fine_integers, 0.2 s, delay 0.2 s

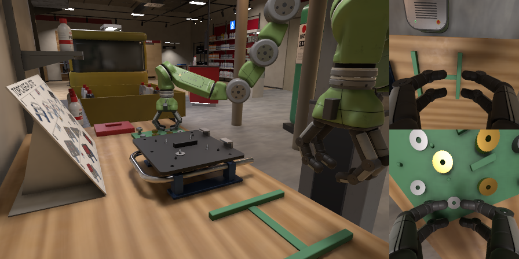R 446 -447 -3, 0 0 -100, 91 -41 0, 19, tips 18 -17 130, 18 18 130, -18 17 130, -18 -18 130. L 432 310 113, 0 0 -100, -1 100 0, 24, tips 18 20 131, 18 -20 131, -18 -20 131, -18 20 130. Base. Camera 818 536 302, -44 -85 -28, -89 46 0
44594,-44688,-293,-26347,-17083,-47,1919,1843,-1740,13023,1842,1779,13028,-1842,1669,13031,-1842,-1796,13014,43242,31010,11281,-157,31406,40,2421,1842,2003,13061,1842,-2019,13065,-1842,-2001,13065,-1842,2043,13034,0,0,0

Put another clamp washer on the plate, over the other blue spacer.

44667,-44607,-197,-26349,-17081,-42,340,1843,-1552,12881,1842,1221,12809,-1842,1120,12803,-1842,-1313,12773,43256,31011,11273,-156,31410,36,2427,1842,2077,13007,1842,-2037,13094,-1842,-2075,13046,-1842,2102,13038,-8,-11,-1
